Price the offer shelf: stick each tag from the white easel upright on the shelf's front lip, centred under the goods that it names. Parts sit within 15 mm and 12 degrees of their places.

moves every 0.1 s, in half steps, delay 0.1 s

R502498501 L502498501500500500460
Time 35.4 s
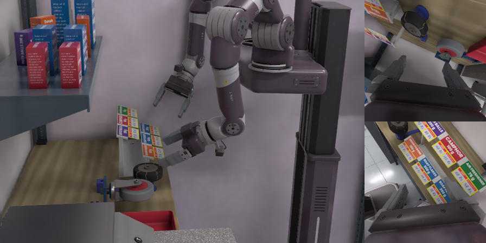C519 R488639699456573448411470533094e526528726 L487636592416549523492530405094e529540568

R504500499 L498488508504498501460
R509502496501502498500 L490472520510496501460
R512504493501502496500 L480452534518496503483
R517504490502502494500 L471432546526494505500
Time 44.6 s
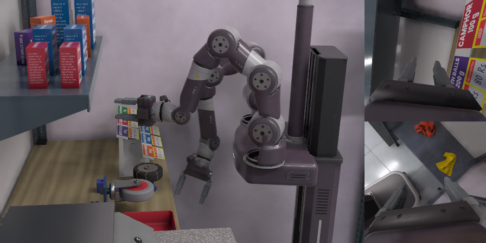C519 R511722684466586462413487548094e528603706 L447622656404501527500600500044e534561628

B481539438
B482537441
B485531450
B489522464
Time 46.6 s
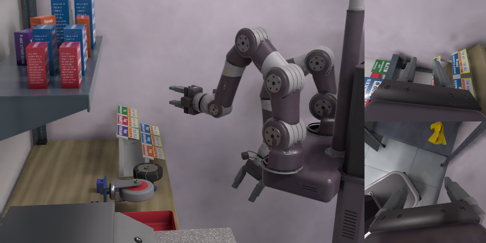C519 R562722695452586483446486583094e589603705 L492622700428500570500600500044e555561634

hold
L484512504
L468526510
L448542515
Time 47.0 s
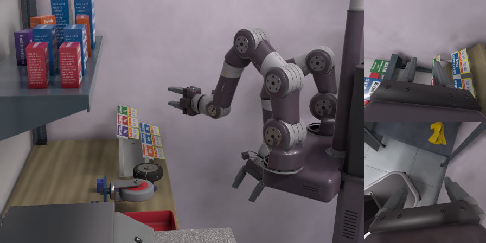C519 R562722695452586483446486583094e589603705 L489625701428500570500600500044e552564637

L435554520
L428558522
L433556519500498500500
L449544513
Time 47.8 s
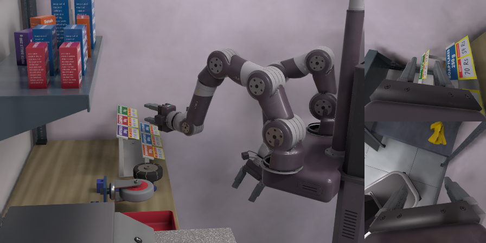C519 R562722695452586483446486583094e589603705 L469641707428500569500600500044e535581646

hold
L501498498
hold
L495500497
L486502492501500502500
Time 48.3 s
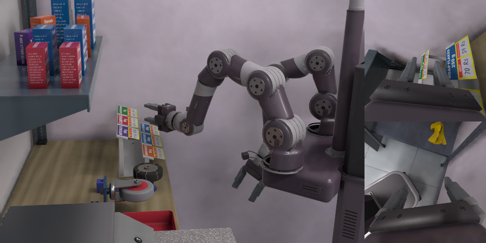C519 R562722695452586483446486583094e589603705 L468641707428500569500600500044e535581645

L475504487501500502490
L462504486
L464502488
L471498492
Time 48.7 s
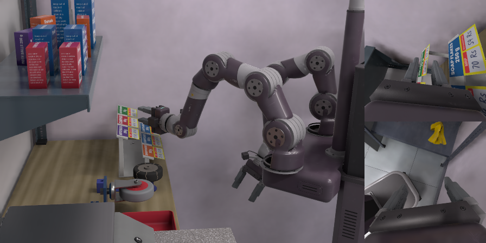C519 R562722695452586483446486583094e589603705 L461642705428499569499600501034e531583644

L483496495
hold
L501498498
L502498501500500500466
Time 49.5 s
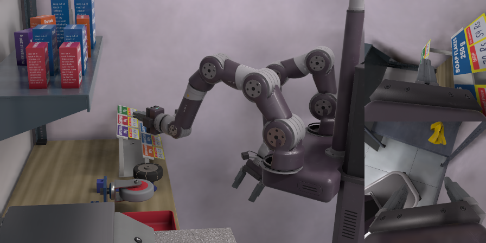C519 R562722695452586483446486583094e589603705 L458642704428499569499600500000e529584643

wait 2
L502498499
L502496499
L502496499
hold
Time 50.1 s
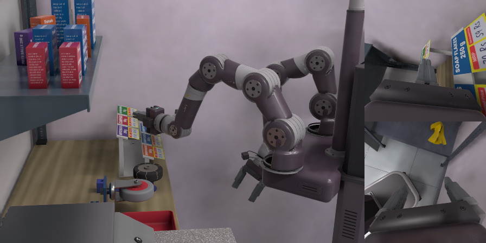C519 R562722695452586483446486583094e589603705 L458642704428499569499600500000e529584643

L502498499
hold
L502494499
L504478499499500502500
L506458500500500506500
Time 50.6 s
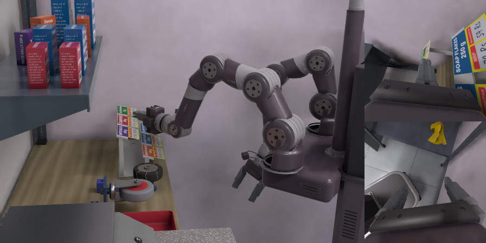C519 R562722695452586483446486583094e589603705 L458641704428499569499600500000e529584643

L507438498498500514500
L505426495496500522500
L504430493497500528500
L501440490497500534500
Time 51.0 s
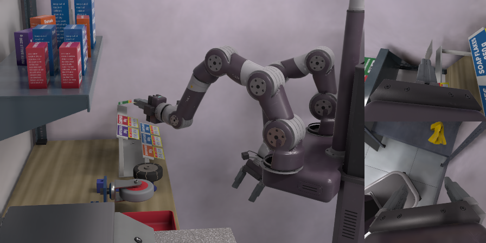C519 R562722695452586483446486583094e589603705 L459626703429490569484599498000e533577640

L497446489496500536500
L496448491497500534500
L494448490497500534500
L494448492496500536500
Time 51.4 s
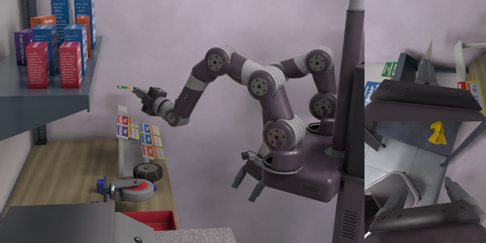C519 R562722695452586483446486583094e589603705 L458616702433475570461592495000e533577638

L490452491497500534500
L488452491497500534500
L486454490497500534500
L486456492497500534500
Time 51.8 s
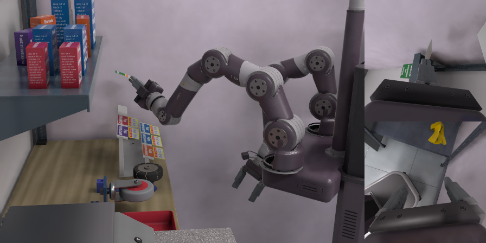C519 R562722695452586483446486583094e589603705 L456606700441460570438578493000e530578636

L481456493497498534500
L479456492497498534500
L475460491495498534500
L473462493495498534500
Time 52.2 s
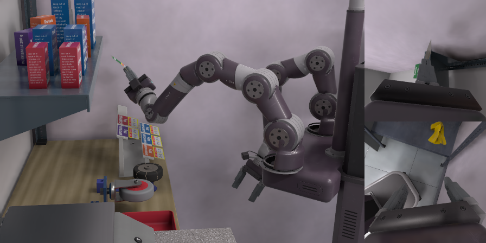C519 R562722695452586483446486583094e589603705 L451597698453448571420559490000e525581634

L467464493496498532500
L463468492497498532500
L455478490497498526500
L451486491497498520500
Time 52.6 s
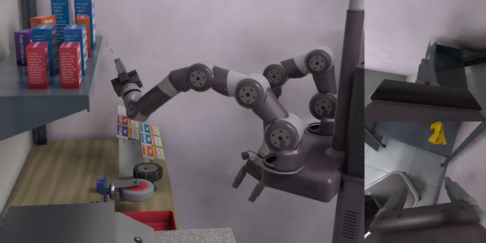C519 R562722695452586483446486583094e589603705 L443590697466440573408537488000e518588633

L456492492498500514500
L466496495499500510500
L480498497
hold
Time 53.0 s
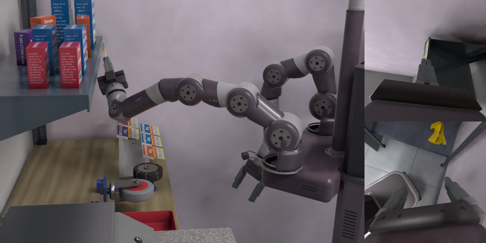C519 R562722695452586483446486583094e589603705 L433588696472438574405527487000e509600631

hold
hold
hold
hold
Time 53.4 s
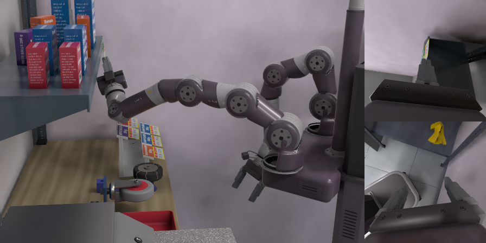C519 R562722695452586483446486583094e589603705 L433588696472438573405527487000e510600631

L502496501
hold
hold
L504498501
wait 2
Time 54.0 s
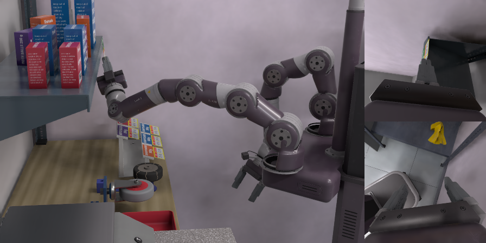C519 R562722695452586483446486583094e589603705 L433588696472438573405528487000e510600632

L496498499
L492498498
L490500497
L492498498
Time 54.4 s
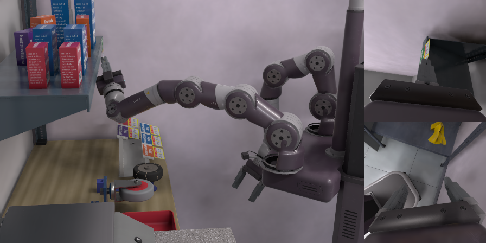C519 R562722695452586483446486583094e589603705 L431588696472438573405527487000e508602632

L494498498
hold
hold
L496498499501498498524
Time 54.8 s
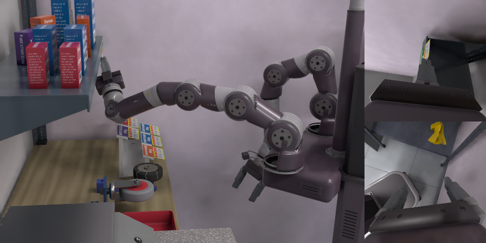C519 R562722695452586483446486583094e589603705 L431588696473438574404527487000e508603631

hold
hold
hold
L503502490
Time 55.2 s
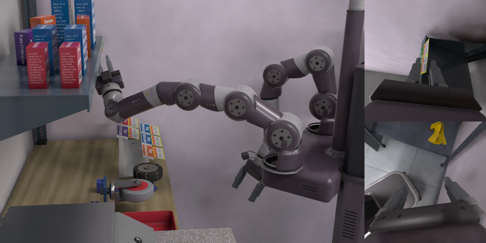C519 R562722695452586483446486583094e589603705 L430589696472438573405527487024e508603632

L509500473
L518502463501500498500
L526502466500500492500
L535502478502502484500
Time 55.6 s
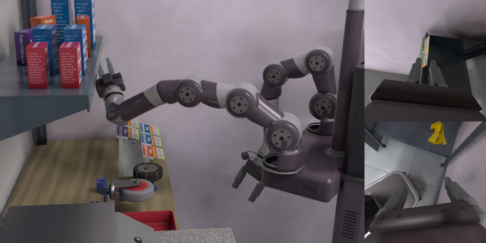C519 R562722694452586483446486583094e589603705 L433590689470439573406531486024e510596628

L546504492505504474500
L553510502504504468500
L557514503503502468500
L560522502503502468520
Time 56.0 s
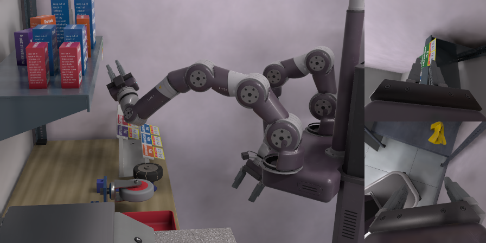C519 R562722695452586483446486583094e589603705 L442592688459444572413549489024e517587628

L560528500505504466500
L560536500505504466500
L563544498505502466500
L563550496503502466500
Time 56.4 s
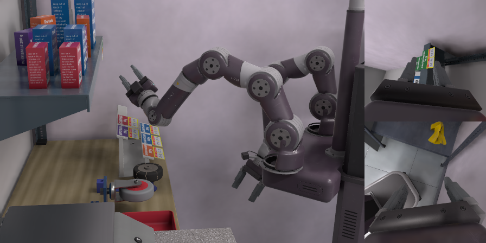C519 R562722695452586483446486583094e589603705 L456601688445455571431572492044e530575628

L566554495503502466500
L566562493505500466500
L569568492505500466500
L569574490503502466500
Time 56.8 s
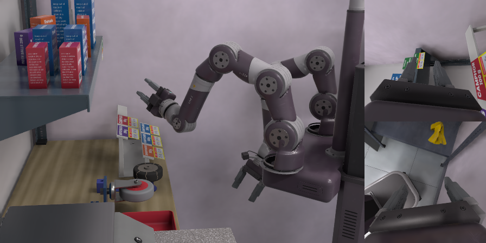C519 R562722695452586483446486583094e589603705 L469612686437467570449586495044e535573629

L567578489503502466500
L565580489504500468500
L563584488504500468500
L559588489502502469500
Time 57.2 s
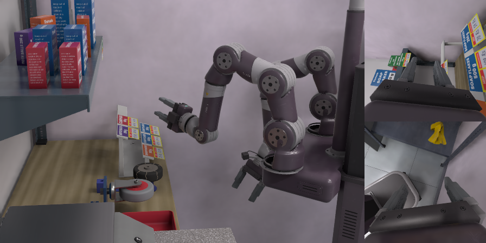C519 R562722695452586483446486583094e589603705 L483630683430482569472596497044e539574632

L553592487503502472500
L542594484503500474500
L531592484502500478500e471560530
L520576487502500484500
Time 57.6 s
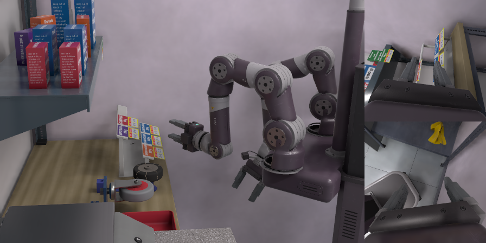C519 R562722695452586483446486583094e589603705 L493650680428496569493600499044e537583638

L509556490501500490500
L504532493
L503510495
hold
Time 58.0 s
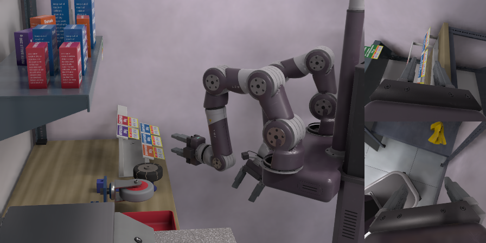C519 R562722695452586483446486583094e589603705 L495661679428500569500600500044e532593641

L500498500
L500498500
hold
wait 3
L486498496500500500490
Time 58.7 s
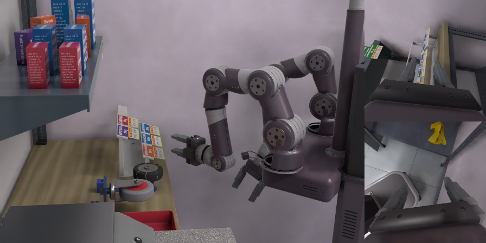C519 R562722695452586483446486583094e589603705 L495661679428500569500600500044e532594641

L472498495
L460498493
L456498494
L464496494
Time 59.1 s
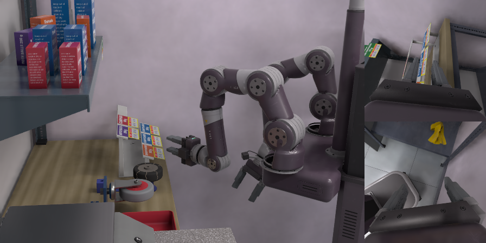C519 R562722695452586483446486583094e589603705 L489661678428500570500600500034e529593638

L474496495
L486498496
L496498499
hold
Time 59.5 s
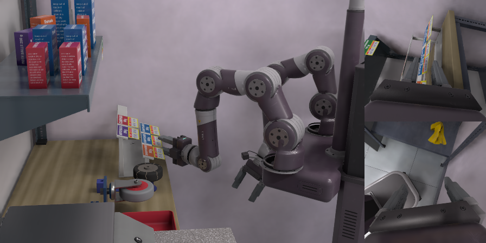C519 R562722695452586483446486583094e589603705 L482661677428500570500600500034e526593635

L502498501502500501466
hold
hold
hold
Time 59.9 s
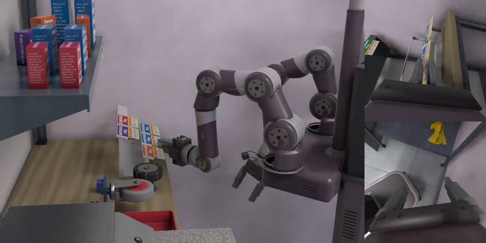C519 R562722695452586483446486583094e589603705 L482661677428499570500600501000e526594635

hold
hold
L506478500
L512456501499498502500
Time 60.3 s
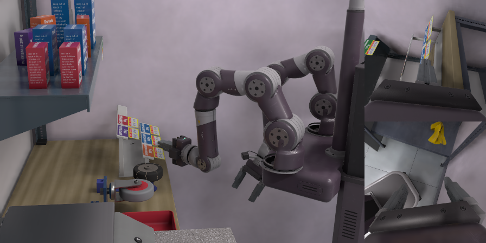C519 R562722695452586483446486583094e589603705 L482661677428499570500600501000e526594635

L518432501499498504500
L518412501498500508500
L505400495498500514500
L490398491498500522500
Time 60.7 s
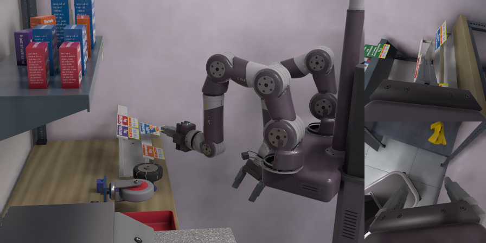C519 R562722695452586483446486583094e589603705 L485642677428496569494600499000e536577632

L473410486498500529500
L459422483497502532500
L451430481496500536500
L454438479496500536500
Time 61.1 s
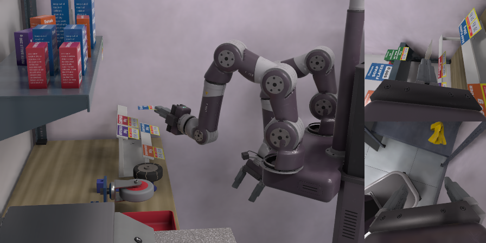C519 R562722695452586483446486583094e589603705 L479626674430483570474596497000e538571626

L457440482497500534500
L457440482497500534500
L459442485497498534500
L459444485497498534500
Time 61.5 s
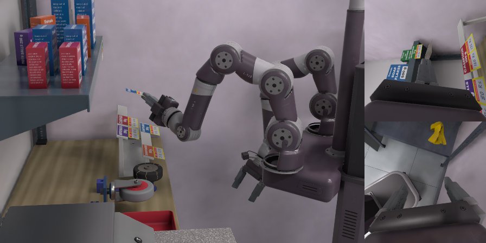C519 R562722695452586483446486583094e589603705 L467611670438465570446584494000e534571620

L460446485497498534500
L462450486497498534500
L464454488495498534500
L466454489495498534500
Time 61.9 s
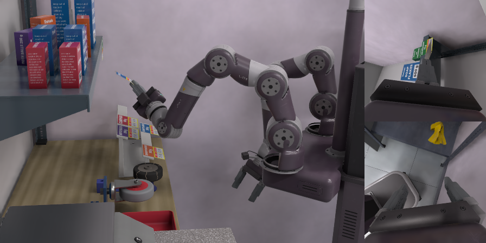C519 R562722695452586483446486583094e589603705 L459602668447454571428569491000e530573618

L468456489497498534500
L467460491497498532500
L463464492497498532500
L461468492496498532500
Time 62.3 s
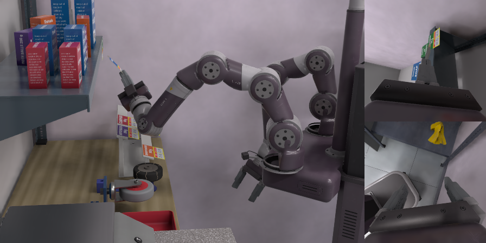C519 R562722695452586483446486583094e589603705 L450592665462442572411545489000e522579616

L456478492497498526500
L452486493499498520500
L456492494498498514500
L466496495498498508500
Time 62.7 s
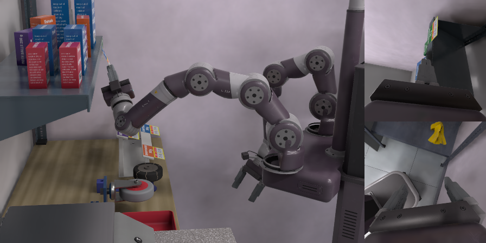C519 R562722695452586483446486583094e589603705 L439589664471438573405529487000e513588614

L482496497
L496498499
hold
hold
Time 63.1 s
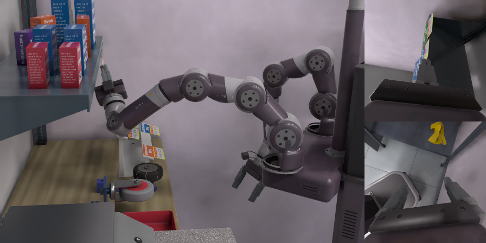C519 R562722695452586483446486583094e589603705 L436589664472438574405528487000e512590614

hold
hold
L504496501
hold
hold
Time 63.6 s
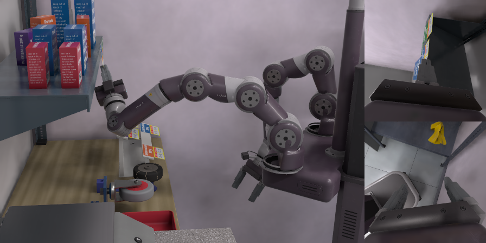C519 R562722695452586483446486583094e589603705 L436589664471438573405528486000e512590614

hold
L498498501
L492496500
L490496499501500502500
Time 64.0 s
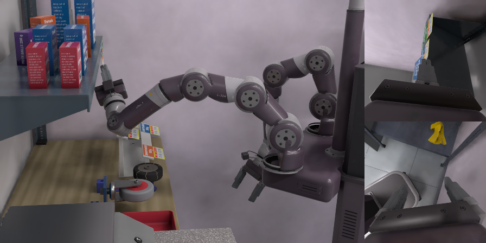C519 R562722695452586483446486583094e589603705 L436588664471438573405528486000e511591614

L492498500
hold
hold
hold
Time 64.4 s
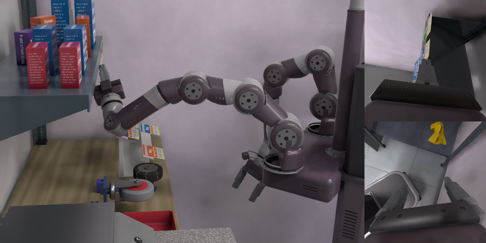C519 R562722695452586483446486583094e589603705 L435588664473438574404526487000e510593614

L494498498501498498524
hold
hold
hold
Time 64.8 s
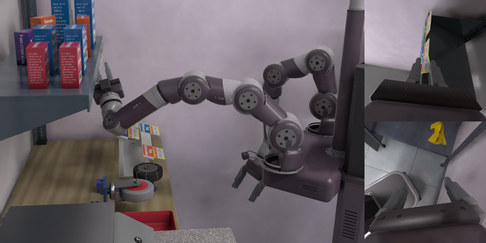C519 R562722695452586483446486583094e589603705 L434588664473438574404526487023e510593614

L506498491
L513500475
L520504464501500496500
L528504466503502490500
